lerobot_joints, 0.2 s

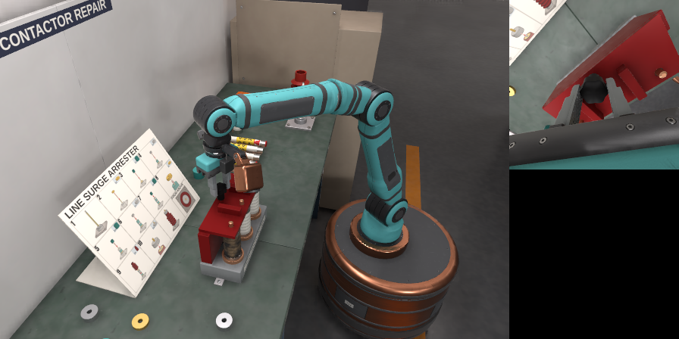R joints -30 18 65 0 96 -105, 728 389 213, 0 0 -100, -70 -71 0, 36. Camera 642 1196 878, -1 -80 -60, -100 2 -1
{"j1.pos": -30.2, "j2.pos": 18.2, "j3.pos": 64.9, "j4.pos": 0.1, "j5.pos": 96.5, "j6.pos": -105.1, "grip.pos": 33}

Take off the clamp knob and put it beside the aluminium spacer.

{"j1.pos": -30.1, "j2.pos": 18.3, "j3.pos": 64.6, "j4.pos": 0.1, "j5.pos": 96.9, "j6.pos": -136.1, "grip.pos": 0}
